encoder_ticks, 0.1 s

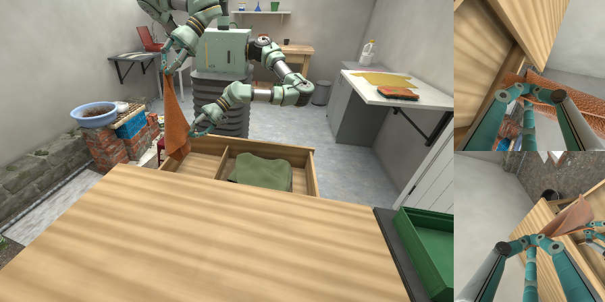R joints 124 1 -108 82 -139 127 101, 577 -53 1190, 50 -50 -71, -8 79 -61, 0, tips 0 -4 148, 6 3 148, -8 9 147. L joints 66 37 -79 114 -155 53 56, 568 13 948, 57 -61 -55, 69 0 72, 0, tips 0 6 147, 6 -1 147, -9 -6 148. Torso joints 363. Base. Camera 1236 319 1358, -80 -19 -57, -24 97 1
3464,2058,823,2983,471,3498,3200,0,0,-4,148,6,3,148,-8,9,147,2804,2474,1149,3345,283,2647,2688,0,0,6,147,6,-1,147,-9,-6,148,363,0,0,2048

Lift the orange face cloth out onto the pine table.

3464,2058,823,2983,471,3499,3200,52,0,30,121,-32,-19,107,29,-17,109,2804,2474,1149,3345,282,2648,2688,52,0,-27,122,-33,19,107,32,19,107,363,0,0,2048
